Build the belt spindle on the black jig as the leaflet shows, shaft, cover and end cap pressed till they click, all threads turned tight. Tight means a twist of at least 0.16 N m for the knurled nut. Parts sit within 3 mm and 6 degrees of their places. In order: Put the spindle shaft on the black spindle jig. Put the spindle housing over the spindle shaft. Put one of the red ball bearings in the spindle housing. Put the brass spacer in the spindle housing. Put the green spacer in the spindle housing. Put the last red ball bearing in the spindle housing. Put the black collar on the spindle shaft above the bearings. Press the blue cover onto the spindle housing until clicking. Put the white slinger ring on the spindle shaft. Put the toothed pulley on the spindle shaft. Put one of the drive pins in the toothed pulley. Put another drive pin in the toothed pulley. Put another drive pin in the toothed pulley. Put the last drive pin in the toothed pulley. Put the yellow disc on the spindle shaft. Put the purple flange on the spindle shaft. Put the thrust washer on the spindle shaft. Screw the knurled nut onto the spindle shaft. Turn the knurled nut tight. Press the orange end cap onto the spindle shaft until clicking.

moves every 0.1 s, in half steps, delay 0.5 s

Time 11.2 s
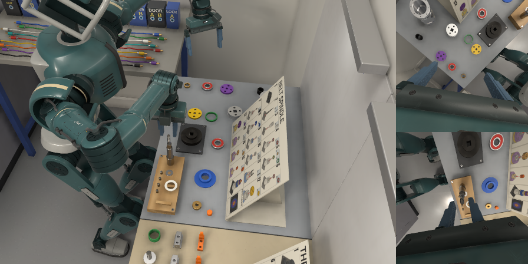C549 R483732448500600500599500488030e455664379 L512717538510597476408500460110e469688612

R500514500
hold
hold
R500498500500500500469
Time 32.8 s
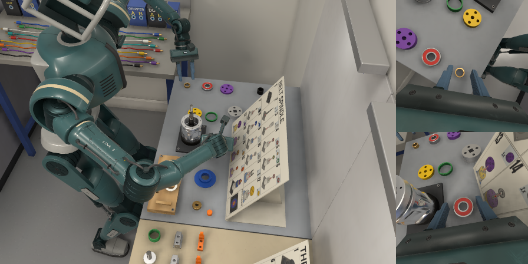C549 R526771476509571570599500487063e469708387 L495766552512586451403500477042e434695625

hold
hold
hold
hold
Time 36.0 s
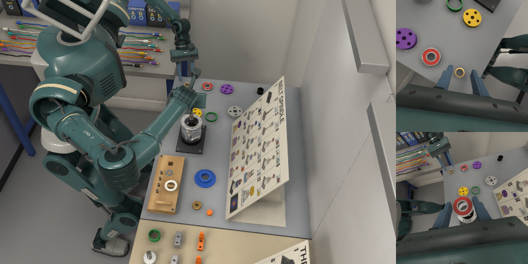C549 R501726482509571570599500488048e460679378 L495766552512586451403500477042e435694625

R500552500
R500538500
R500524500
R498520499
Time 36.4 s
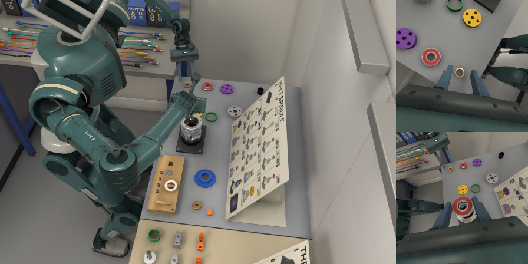C549 R501731482509571570599500488048e461681378 L495766552512586451403500477042e435694625

R498522499
R500522500
R500522500e505500504
R500518500e503500503
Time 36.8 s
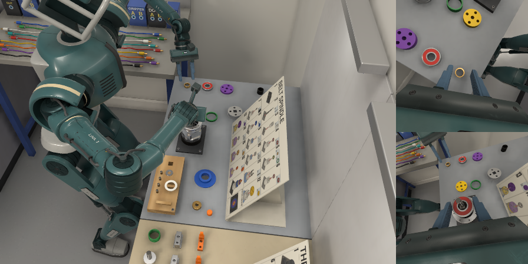C549 R502741482509571570599500488048e462686378 L495766552512586451403500477042e435694625

R500514500
R500508500
hold
hold
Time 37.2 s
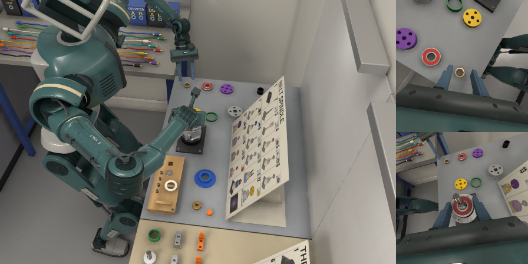C549 R502746482509571570599500487048e463688378 L495766552512586451403500477042e435694625

L500518500
L501536498
L503538500
L503530500
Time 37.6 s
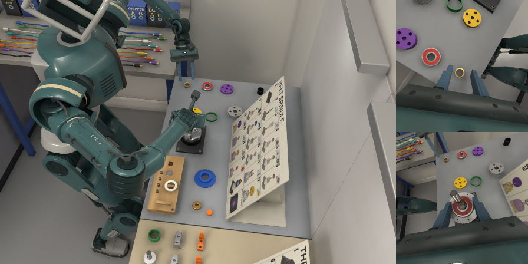C549 R502748482509570570599500488048e463689379 L495766552512586451403500477042e434695625

L501518498
L500506500
hold
R500504500500500500511 L500500500500500500473
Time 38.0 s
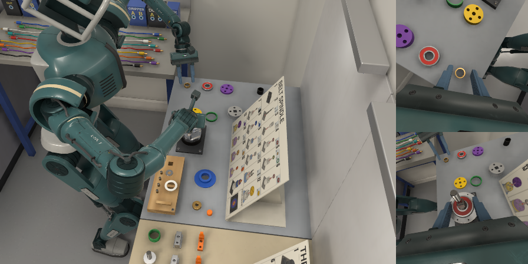C549 R502748482509570570599500488048e463689379 L495770552512586451403500477042e436695625

hold
R500500500 L500500500
hold
hold
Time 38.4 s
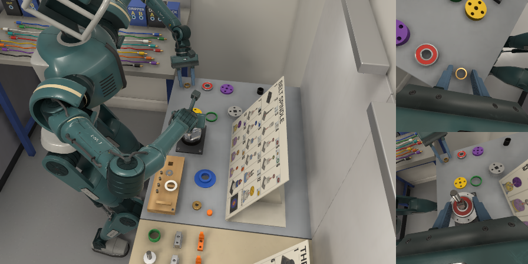C549 R502748482509570570599500488048e463689379 L495774552512586451403500477042e438696625

hold
hold
hold
R501484496 L501482496
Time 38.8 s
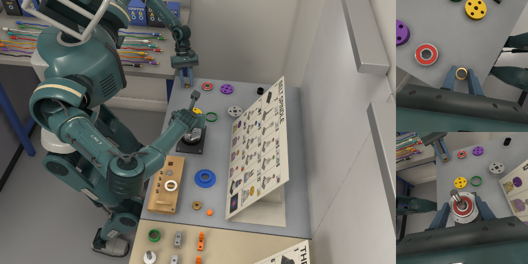C549 R501748482509570570599500488059e463689379 L495774552512586451403500477026e438696625

R502472486497500500500 L505464486
R509480460492500501500 L512456462
R517498432489500501500 L519454439
R523518416487500502500 L522450423
R524534412486500504497 L523444416e575506478
R524544415485500502500 L521442415
R524546415485500502500 L521440415
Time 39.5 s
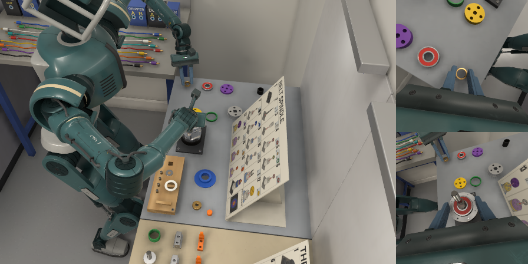C549 R502745481509571570599500487059e462688378 L496770550512586451403500477026e437696625

R521544415485500502500 L517442414
R523540416486500501500 L514440414
R520536422486500501500e490502494 L505438415
R517530435489500501500e493498496 L497436415
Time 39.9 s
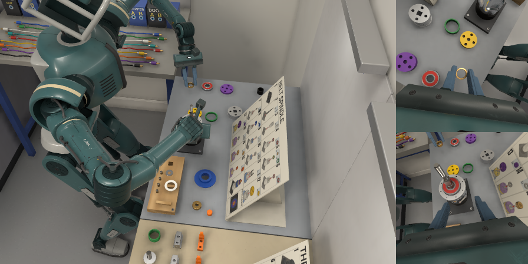C549 R506748464508577563599500487056e455689372 L500759535511586451403500477026e449698622

R511530460 L493436414e574474437
R505528486 L490440414e567468429
R501518498 L490444411498498499500e563468425
R500508500 L491450410e558468415
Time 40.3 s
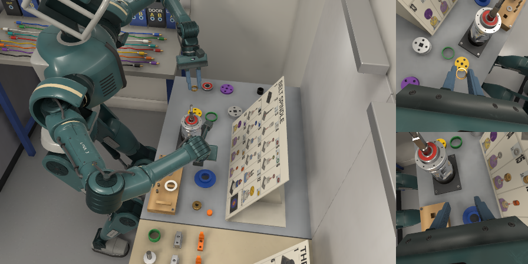C549 R511758446507584554599500488056e451692369 L503746517511587451403500478026e468698613

L496456414
L498468426
L500494455
L500518482
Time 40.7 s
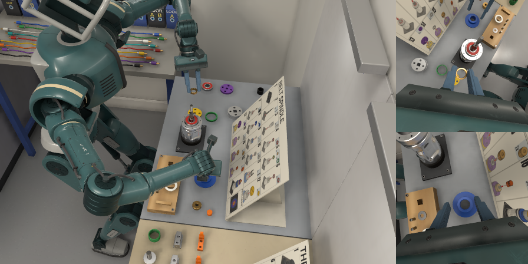C549 R513764437506586550599500488056e451692369 L502733498511587452403500478026e483693599

L500518497
L499508502
hold
hold
